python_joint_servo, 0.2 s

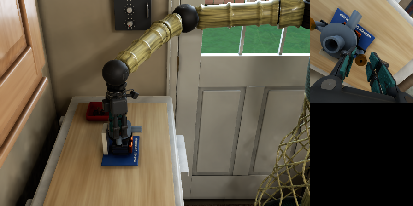R joints 82 33 90 74 -95 -83 42, 904 -142 1013, 1 0 -100, 0 100 0, 37. Torso joints 803. Base. Camera 1138 869 1738, -30 -81 -51, -94 35 0
arm.servo_j([1.428, 0.573, 1.579, 1.298, -1.650, -1.448, 0.732])
arm.gripper.move(0.037)
torso.move(0.803)
base.move(0.000, 0.000, 0.000)

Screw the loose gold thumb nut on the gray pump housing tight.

arm.servo_j([1.436, 0.571, 1.569, 1.294, -1.640, -1.445, 0.286])
